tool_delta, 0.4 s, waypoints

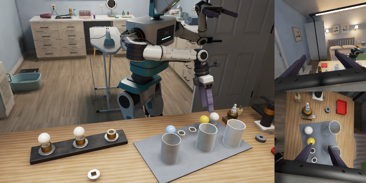R 358 567 902, 25 94 -22, 9 -24 -97, 70. L 527 199 1326, 35 7 -93, -93 -3 -36, 128. Base. Camera 735, 1 48 88, 100 -2 0

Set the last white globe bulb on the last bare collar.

R568443534526483471500 L500500500500500500500 B500500500
